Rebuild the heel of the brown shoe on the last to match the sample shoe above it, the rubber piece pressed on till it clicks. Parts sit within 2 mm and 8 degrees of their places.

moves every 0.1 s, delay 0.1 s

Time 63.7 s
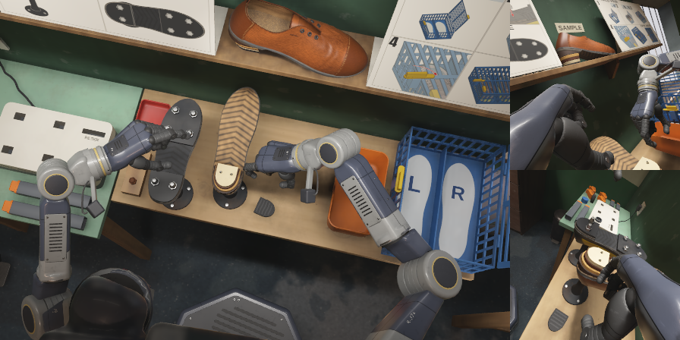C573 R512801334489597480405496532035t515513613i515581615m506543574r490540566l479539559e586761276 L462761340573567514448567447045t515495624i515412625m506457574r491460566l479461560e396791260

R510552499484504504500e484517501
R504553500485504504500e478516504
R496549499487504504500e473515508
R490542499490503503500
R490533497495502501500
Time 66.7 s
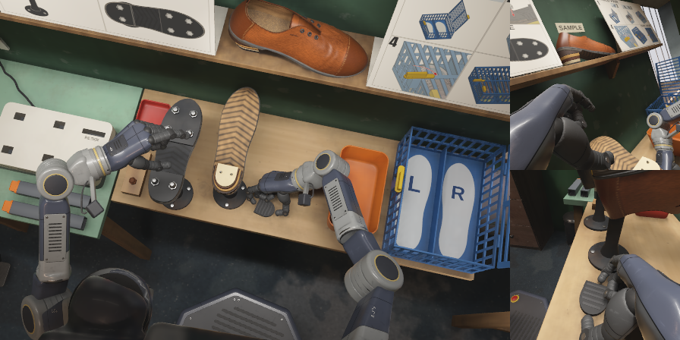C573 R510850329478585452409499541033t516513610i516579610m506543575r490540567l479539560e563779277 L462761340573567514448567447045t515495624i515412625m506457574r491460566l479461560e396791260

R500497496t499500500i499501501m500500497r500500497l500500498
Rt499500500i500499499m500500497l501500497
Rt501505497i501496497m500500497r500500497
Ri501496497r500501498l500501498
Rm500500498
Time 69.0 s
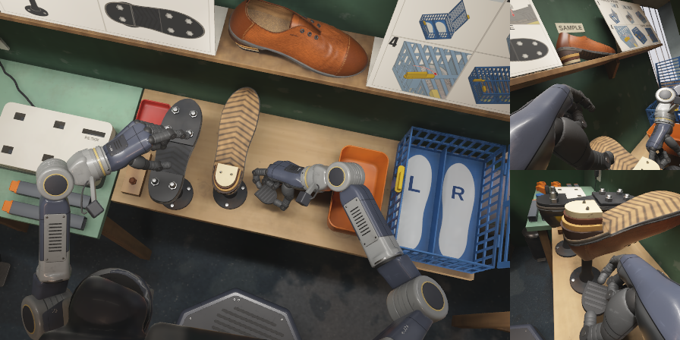C573 R510825332460585465432499573028t516518607i517576608m506545565r490542558l478541553e585779264 L462761340573567514448567447045t515495624i515412625m506457574r491460566l479461560e396791260

R497476501500519501500e515492491
R497476501500519501500e513492493
R496476501500519500500
R496476502500518500500
R495476502499518500500
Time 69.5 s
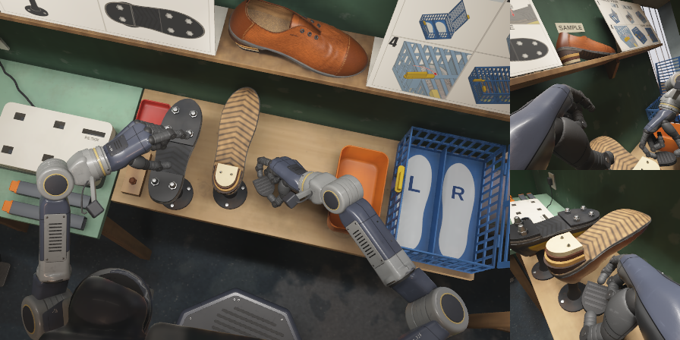C573 R508812334450585481462498593028t516518607i517576608m506545565r490542558l478541553e593775259 L462761340573567514448567447045t515495624i515412625m506457574r491460566l479461560e396791260

R493476502499519500500
R491476502500519500500
R490477502500519500500
R491479503500518500500
R491481503500516500500
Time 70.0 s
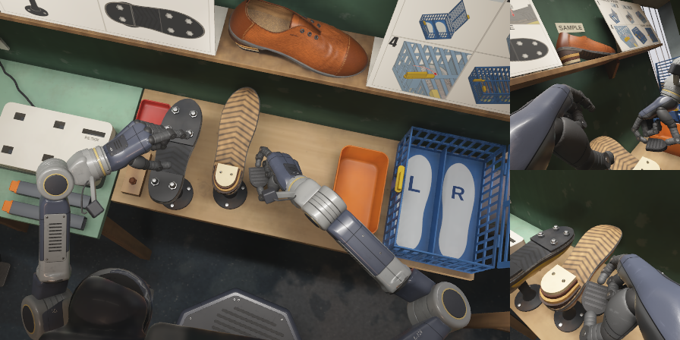C573 R503799337447585499496499600028t516518607i517576608m506545565r490542558l478541553e592773262 L462761340573567514448567447045t515495624i515412625m506457574r491460566l479461560e396791260

R493484502500513501500
R494486501500511501500e491496512
R496490500500508500500
R498493499500505500500
R499497499500502500500
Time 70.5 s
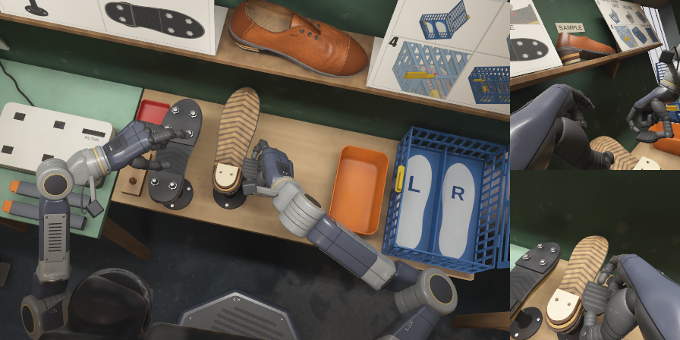C573 R500791339448585511519499598028t516518607i517576608m506545565r490542558l478541553e586772268 L462761340573567514448567447045t515495624i515412625m506457574r491460566l479461560e396790260

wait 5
R501500498
hold
hold
hold
R493500498
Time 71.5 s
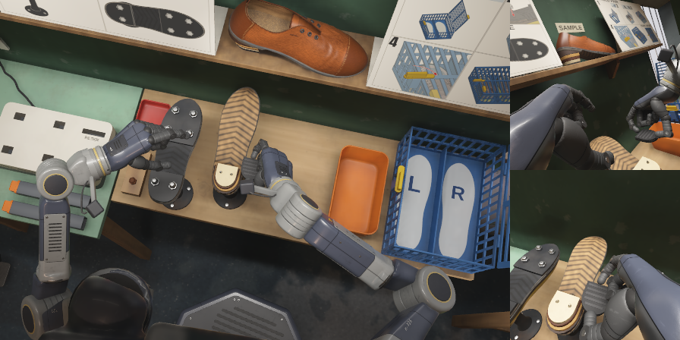C573 R499791339448585512521499598028t516518607i517576608m506545565r490542558l478541553e586772269 L462761340573567514448567447045t515495624i515412625m506457574r491460566l479461560e396791260

R485500498501500499500
R479501498
R477503498501500499500
R478507497e486500510
R482509497501500499500
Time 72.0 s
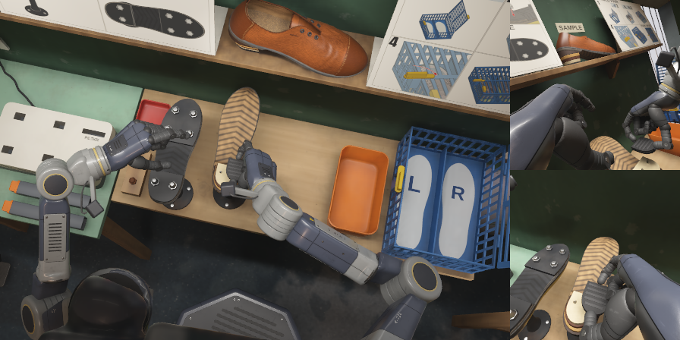C573 R490792338449585513521498598028t516518607i517576608m506545565r490542558l478541553e580772273 L462761340573567514448567447045t515495624i515412625m506457574r491460566l479461560e396791260

R488510498
R493510498
R498508498
R500504499
R501501499
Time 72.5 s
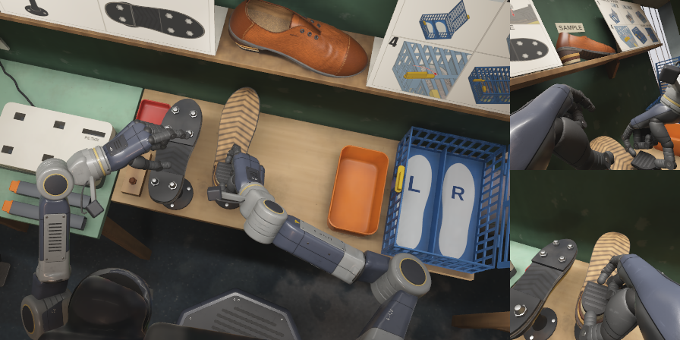C573 R485797338450586513521497598028t516518607i517576608m506545565r490542558l478541553e575774275 L462761340573567514448567447045t515495624i515412625m506457574r491460566l479461560e396790260

hold
hold
R500500499501499501500
R500501499
R501502499
R501502499
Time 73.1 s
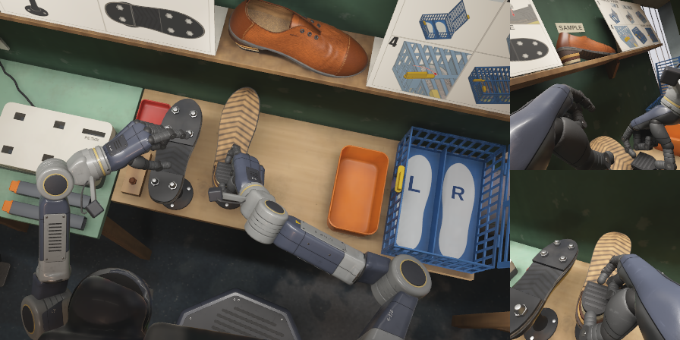C573 R485798338449585514520496598028t516517607i517576608m506545565r490542558l478541553e576775274 L462761340573567514448567447045t515495624i515412625m506457574r491460566l479461560e396791260

R501503499
R500504498
hold
hold
hold
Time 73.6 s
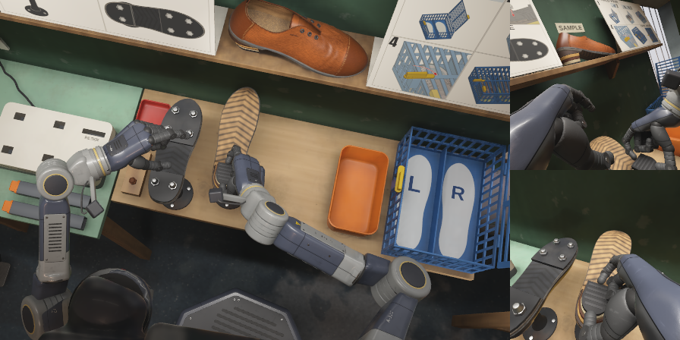C573 R485799338449585514520496598028t516518607i517577608m506545565r490542558l478541553e576776274 L462761340573567514448567447045t515495624i515412625m506457574r491460566l479461560e396790260

Rt499510498i501489496
R500502499t500517496i502482493
Rt501522494i503478490r500500499l500500499
Ri504478490m500500499
R500504499m500500498r500501498
R500506499t500523492l500500499
R500508498
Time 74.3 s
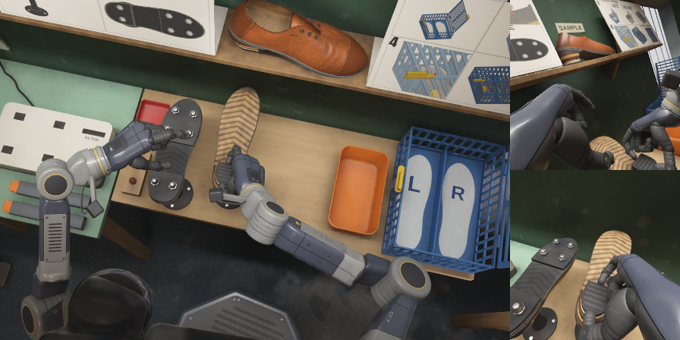C573 R485799338449585514520496598028t517517608i516576607m506545564r490542557l478541552e576776274 L462761340573567514448567447045t515495624i515412625m506457574r491460566l479461560e396791260

R500511498
R500513499
R500514499t500523492i503479492l501501500
hold
R499513499
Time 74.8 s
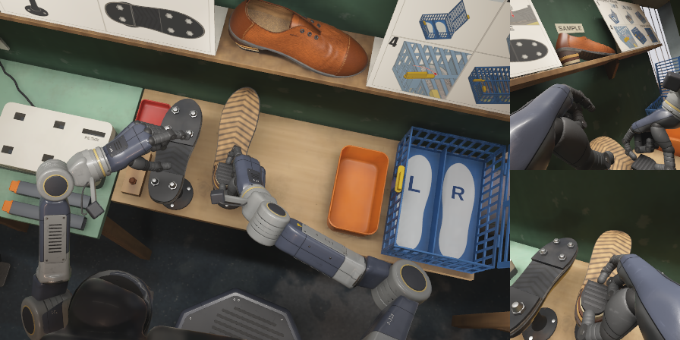C573 R485800338449585514520495598027t519518607i517577607m506545563r490543556l478541551e576777273 L462761340573567514448567447045t515495624i515412625m506457574r491460566l479461560e396790260

R499510499e499499502
R499505499
R499501500
R499498500
R499496499
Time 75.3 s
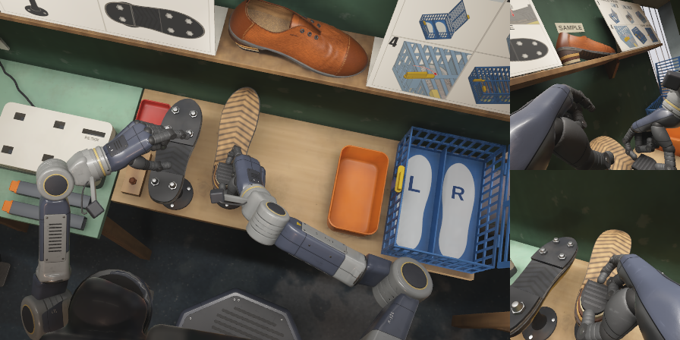C573 R485800338449585513520496598027t519518607i517577608m506545563r490543556l478542551e576775274 L462761340573567514448567447045t515495624i515412625m506457574r491460566l479461560e396791261

R499495499
R499495499
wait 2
Rt501512496i502488496
R500497499t501500500i500499500
Rt500498500i500502500
